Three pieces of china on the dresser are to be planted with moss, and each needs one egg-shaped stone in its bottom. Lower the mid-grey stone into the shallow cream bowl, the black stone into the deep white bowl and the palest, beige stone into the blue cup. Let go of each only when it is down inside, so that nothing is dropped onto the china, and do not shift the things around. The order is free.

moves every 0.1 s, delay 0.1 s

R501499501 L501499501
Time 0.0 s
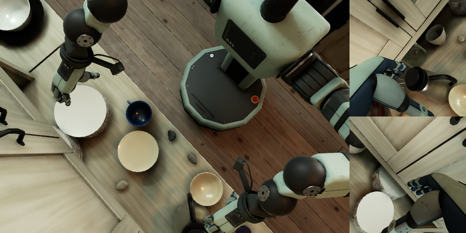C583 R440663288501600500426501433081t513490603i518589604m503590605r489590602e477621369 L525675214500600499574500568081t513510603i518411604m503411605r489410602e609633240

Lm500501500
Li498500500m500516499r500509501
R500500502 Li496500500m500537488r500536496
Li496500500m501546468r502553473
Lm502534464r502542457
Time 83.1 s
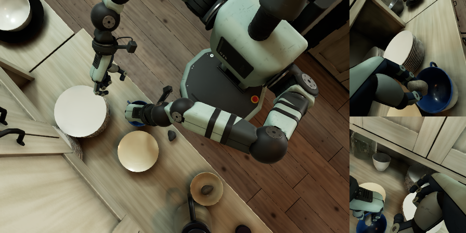C583 R454690296534587463426500432030t513510591i513569591m505537562r492534555e465666396 L466730283500600500599500484012t512477605i520453606m505454605r492464547e554663253

hold
L502499499
hold
hold
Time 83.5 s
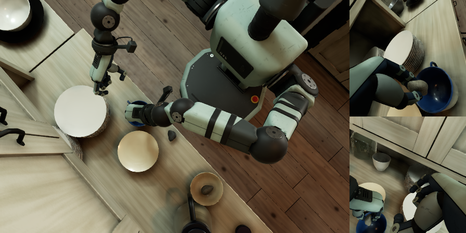C583 R454690296534586463426500433030t513510591i513569591m505537562r492534555e465666396 L466730283500600500599500484012t512477605i520453606m505454605r492464547e554663253

hold
hold
L500505502
L499513504500500499500
L499522503
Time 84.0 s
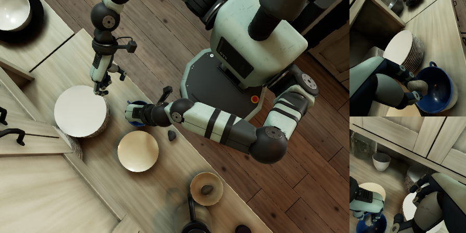C583 R454690296534587463426500432030t513510591i513569591m505537562r492534555e465666396 L465732283500600500599500484012t512477605i520453606m505454605r492464547e552664253

L500526501
L502526500
L502524500
L502520500
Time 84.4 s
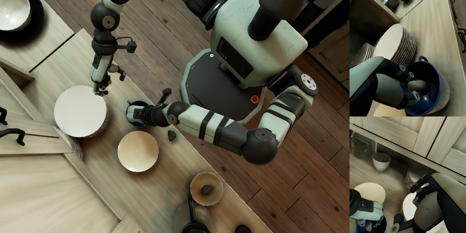C583 R454690296534587463426500433030t513510591i513569591m505537562r492534555e465666396 L465744283501600500599499484012t512477605i520453606m505454605r492464547e549669252

L502516501
L501509500
hold
hold
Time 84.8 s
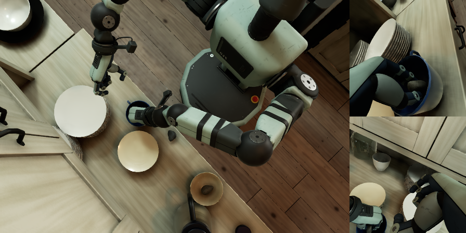C583 R454690296534586463426500432030t513510591i513569591m505537562r492534555e465666396 L465748284500600500599500484012t512477605i520453606m505454605r492464547e548671251

hold
L502500500
L502502500
L501504500
L501504500
L501504500
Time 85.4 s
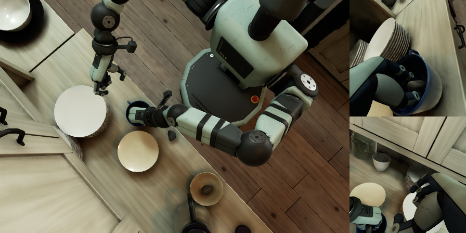C583 R454690296534586463426500433030t513510591i513569591m505537562r492534555e465666396 L465749284500600500599500484012t512477605i520453606m505454605r492464547e547672251

L502504500
L502504500
L501499500
hold
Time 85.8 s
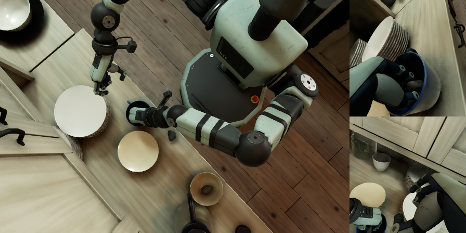C583 R454690296534586463426500433030t513510591i513569591m505537562r492534555e465666396 L465751284500600500599500484012t512477604i520453606m505454605r492464547e547673251

hold
hold
L502499500
hold
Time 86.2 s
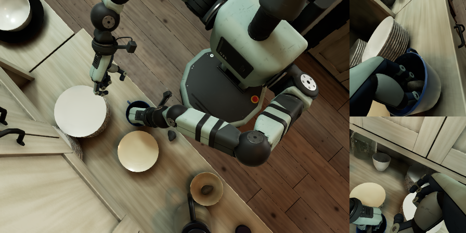C583 R454690296534586463426500433030t513510591i513569591m505537562r492534555e465666396 L465751284500600500599500484012t512477604i520453606m505454605r492464547e547673251

Lt502490498i498508497m500503499
Lt501496499i499503499m500501500
Lt500500499i500499500m500499500
Lt500501500
